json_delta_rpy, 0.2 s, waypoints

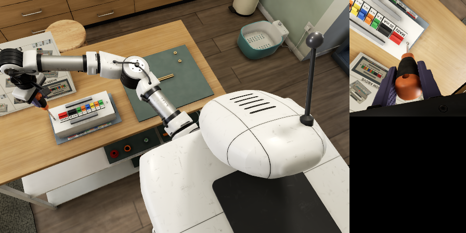R 690 438 247, 1 2 -100, -77 64 0, 31. Base. Camera 74 230 1118, 38 -24 -89, -40 -91 8

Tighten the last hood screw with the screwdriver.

{"arm": {"position": {"x": -1.7, "y": 2.3, "z": -7.3}, "rotation": {"roll": 0.1, "pitch": 0.0, "yaw": -37.3}, "grip": 0.19}, "base": {"forward": -0.1, "left": 0.0, "turn_left": 0.0}}
